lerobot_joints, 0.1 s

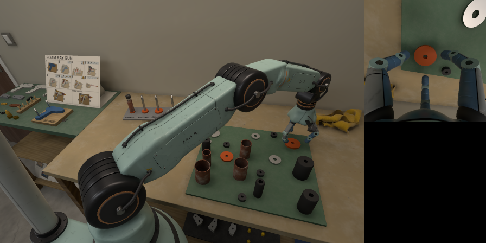R joints 41 63 45 4 68 -115, 509 -455 56, 0 0 -100, 30 95 0, 73, tips 0 -44 147, 38 23 147, -39 23 147. Torso joints 300. Base. Camera -204 -253 664, 73 29 -62, 30 -95 -9
{"j1.pos": 41.0, "j2.pos": 63.2, "j3.pos": 44.6, "j4.pos": 4.2, "j5.pos": 67.5, "j6.pos": -114.8, "grip.pos": 52, "thumb_x.pos": 0.0, "thumb_y.pos": -44.3, "thumb_z.pos": 146.8, "index_x.pos": 38.5, "index_y.pos": 22.6, "index_z.pos": 146.8, "middle_x.pos": -38.9, "middle_y.pos": 22.5, "middle_z.pos": 146.9, "t1.pos": 300.0, "forward.pos": 0.0, "left.pos": 0.0, "turn_left.pos": 0.0}

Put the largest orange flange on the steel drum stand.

{"j1.pos": 40.9, "j2.pos": 64.8, "j3.pos": 44.9, "j4.pos": 4.2, "j5.pos": 65.4, "j6.pos": -114.8, "grip.pos": 52, "thumb_x.pos": 0.0, "thumb_y.pos": -43.8, "thumb_z.pos": 146.8, "index_x.pos": 39.4, "index_y.pos": 22.9, "index_z.pos": 146.8, "middle_x.pos": -39.2, "middle_y.pos": 22.5, "middle_z.pos": 146.9, "t1.pos": 300.0, "forward.pos": -0.1, "left.pos": -0.2, "turn_left.pos": 0.0}
